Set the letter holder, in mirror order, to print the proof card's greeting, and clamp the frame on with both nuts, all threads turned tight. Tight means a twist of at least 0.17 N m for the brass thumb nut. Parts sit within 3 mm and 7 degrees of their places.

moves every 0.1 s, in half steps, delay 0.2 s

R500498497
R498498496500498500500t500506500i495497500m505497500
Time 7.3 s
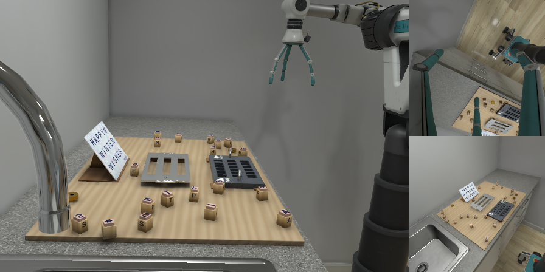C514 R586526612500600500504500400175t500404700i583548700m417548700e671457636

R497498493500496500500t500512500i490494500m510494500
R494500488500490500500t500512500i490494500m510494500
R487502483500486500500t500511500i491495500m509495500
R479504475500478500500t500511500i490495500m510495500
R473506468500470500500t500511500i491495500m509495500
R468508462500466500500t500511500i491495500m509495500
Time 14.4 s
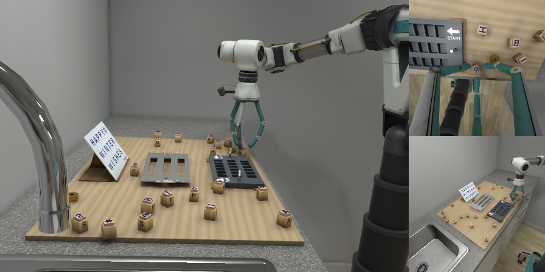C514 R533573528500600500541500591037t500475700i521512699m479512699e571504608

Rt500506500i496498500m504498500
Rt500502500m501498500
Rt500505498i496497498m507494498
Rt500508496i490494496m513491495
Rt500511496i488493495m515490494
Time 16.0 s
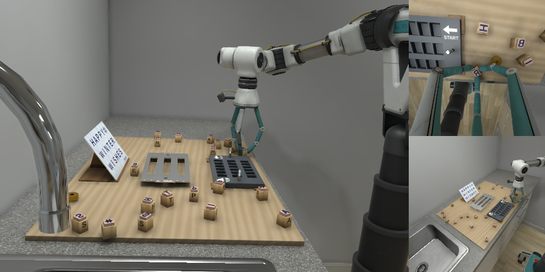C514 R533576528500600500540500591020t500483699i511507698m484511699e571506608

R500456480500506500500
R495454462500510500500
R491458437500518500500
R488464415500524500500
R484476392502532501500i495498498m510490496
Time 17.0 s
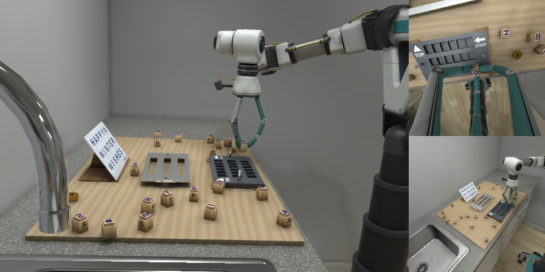C514 R529565505500600500562499579020t500482699i511507698m483510699e557505587

R485502385499534502500
R486504403499528502500i494497498
R491506431499520502500
R494504454499514502500i493497498m513489495
R498502476
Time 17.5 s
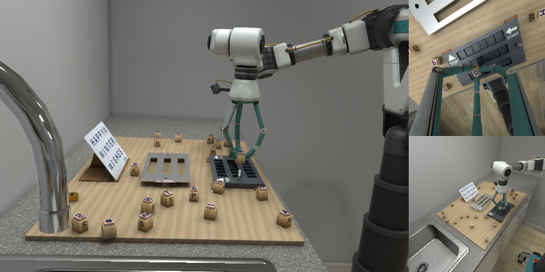C514 R525566479500600500580500560020t500483699i510507698m483510699e550507563

hold
hold
hold
R501504498
R500510500500498500500
R497520500500496500500
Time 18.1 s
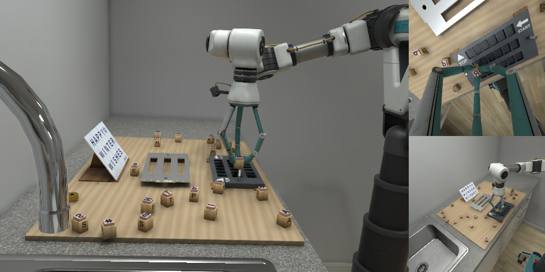C514 R524567473500600500584500555020t500483699i510507698m483510699e549507558

R500524500
R501526498
R501526498
R501522498i494497498
R501520498
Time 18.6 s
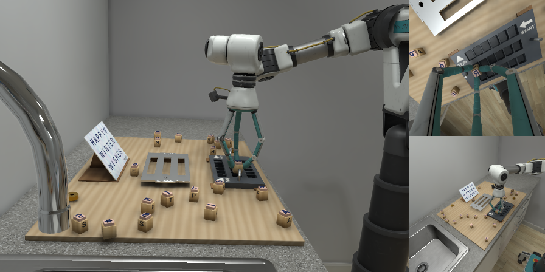C514 R523571473500600499583500556020t500483699i510507698m483510699e549509558

R501514498
R502510497
hold
hold
hold
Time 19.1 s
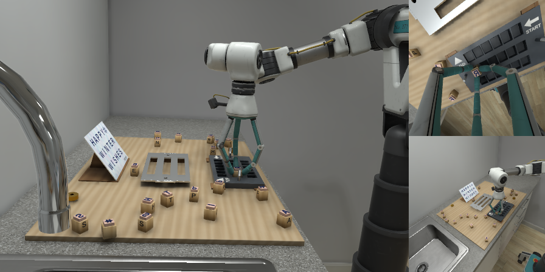C514 R523575473500600500583500556020t500483699i511507698m484510699e550511558

Rt499507498i496498498m510491496
Rt500502500i499499500m503497499
Rt500499500i501500500m499500500
Rt500499500i501501500m499500500
Rt500498500i501501500m498501500
Rt500498500i502501500m498501500
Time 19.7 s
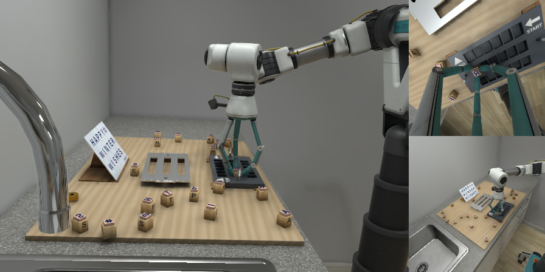C514 R523575473500600500583500556023t500481699i512507698m483511699e550511558

hold
Ri504502500
Rt500499500i504502501m500499500
Ri504502501
Rt500499500
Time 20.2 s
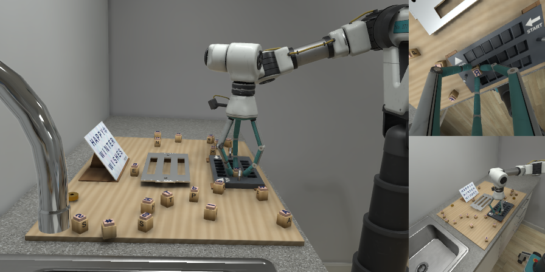C514 R523575473500600499583500556028t500479699i515509698m481512699e550511558

Ri502501500
R503496500
R503490500
R501480498t500497500i503501500m498501500
R501470498
R501462498
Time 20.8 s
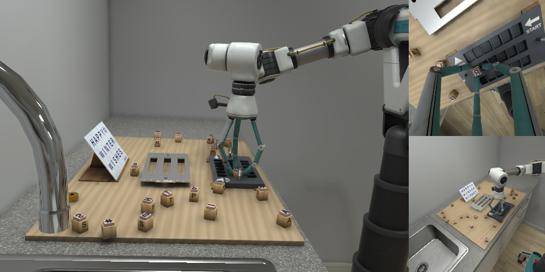C514 R523574473500600499583500556033t500477699i520511699m480511699e550510558

R502458504
R499460514
R497468535
R492478559
R488486588
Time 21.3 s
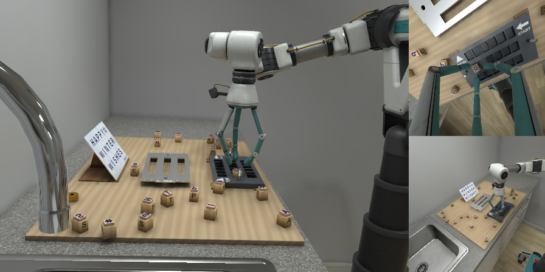C514 R523567475500600499583501556037t500475699i522512699m479512699e549507559

R484494614
R481496635
R480498644
R479498648
R479498648
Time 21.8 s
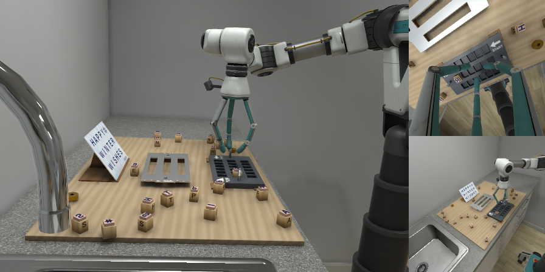C514 R520565496500600499583501556037t500475699i522512699m479512699e552506575

R479498648
R479496648
R479498648503500500500
R479496648
R480498646
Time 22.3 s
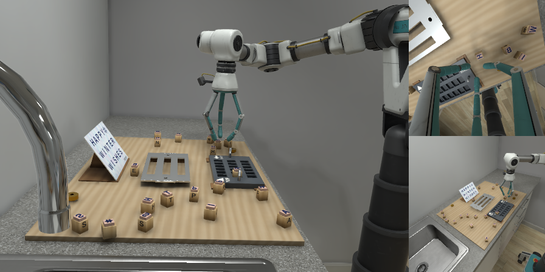C514 R515565527500600499583501556037t500475699i522512699m479512699e563503599

R481500642
R484508627
R485514605
R491518577
R494518550
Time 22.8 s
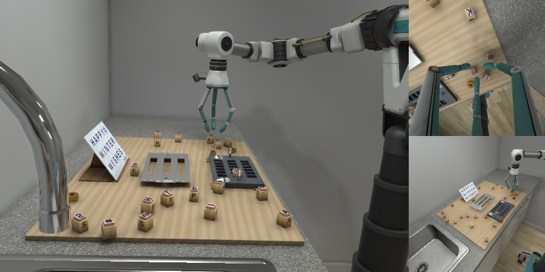C514 R510567559500600500583500556037t500475699i522512699m479512699e577498617

R497512525
R500504510
hold
hold
hold
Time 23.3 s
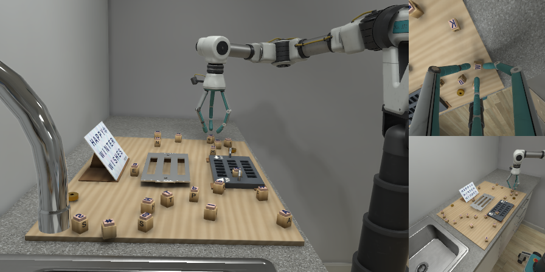C514 R509569566500600500583500556037t500475699i522512699m479512699e580498619

R501504498500504500500
R503510500500508500500
R502520501500510500500
R504526501500510500500
R503528500
R503526500t500502500i498499500m502499500
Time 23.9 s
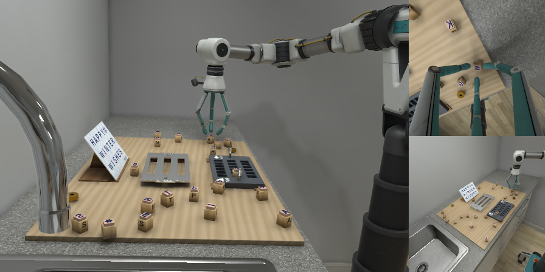C514 R509572566500600500585500553037t500475699i522512699m479512699e580499619

R501520498t500508500i493497500m504498500
R501514498t500510500i491496500m504498500
Rt500505500i496498500m504497500
Rt500499500i502500500m504497500
Rm504498500
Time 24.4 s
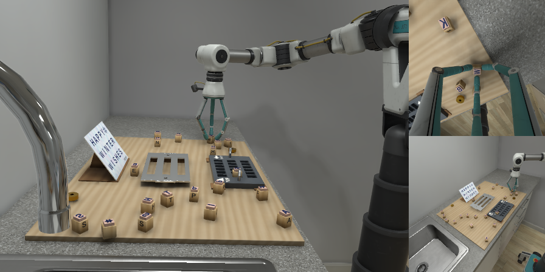C514 R509576566500600500586500551026t500482700i516511700m483510699e580501619

Rt500506498i494495498m504498498
Rt500511497i488492496m508496496
Rt500513496i484490495m510494495
Ri486489495
Rt500507498i491491497m504497499
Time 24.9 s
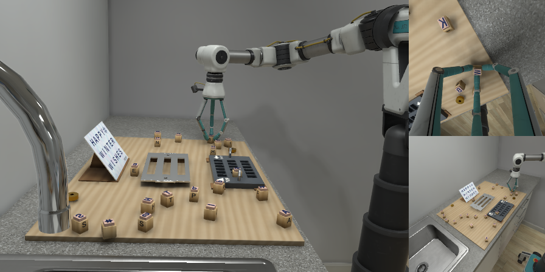C514 R509577566500600500586500551021t500483699i516511699m488507698e580501619

hold
Rm505498499
hold
hold
R504490498
